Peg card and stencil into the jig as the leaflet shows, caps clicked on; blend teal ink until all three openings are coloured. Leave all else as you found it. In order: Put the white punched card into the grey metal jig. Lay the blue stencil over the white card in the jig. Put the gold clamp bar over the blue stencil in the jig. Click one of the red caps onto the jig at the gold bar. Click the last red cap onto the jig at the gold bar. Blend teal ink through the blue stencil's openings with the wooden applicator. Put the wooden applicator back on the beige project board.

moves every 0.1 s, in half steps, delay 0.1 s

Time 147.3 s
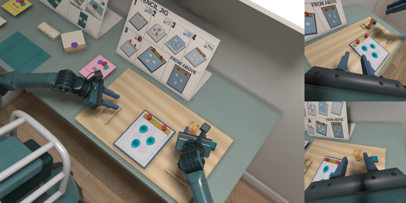C559 R550750369521563575596499474048e554736258 L478757402577564501500500400036e365744410

hold
hold
hold
hold
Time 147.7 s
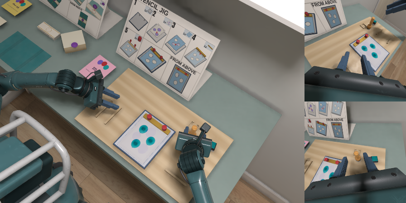C559 R550750369521563575596499474048e554736258 L478757402577564501500500400036e365744410

done
